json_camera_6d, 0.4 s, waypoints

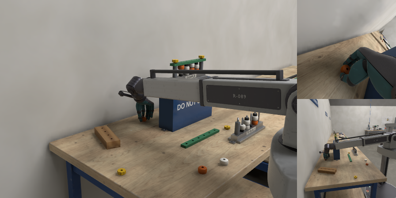R -30 100 1512, 0 96 28, 41 -25 88, 25, tips 15 28 122, 21 67 123, 4 68 123, -13 62 120, -28 65 108. Base. Camera 526, 0 -96 -27
{"arm": {"position": [-0.030, 0.100, 1.512], "rotation": [-0.913, -0.114, 0.392, 0.408, -0.253, 0.877], "gripper": 0.025, "thumb": [0.015, 0.028, 0.122], "index": [0.021, 0.067, 0.123], "middle": [0.004, 0.068, 0.123], "ring": [-0.013, 0.062, 0.120], "little": [-0.028, 0.065, 0.108]}, "base": [0.000, 0.000, 0.000]}

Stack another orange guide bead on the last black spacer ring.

{"arm": {"position": [-0.034, 0.070, 1.463], "rotation": [-0.945, -0.092, 0.313, 0.327, -0.261, 0.908], "gripper": 0.010, "thumb": [0.016, 0.034, 0.120], "index": [0.020, 0.063, 0.122], "middle": [0.004, 0.065, 0.122], "ring": [-0.013, 0.062, 0.120], "little": [-0.028, 0.065, 0.108]}, "base": [0.000, 0.000, 0.000]}
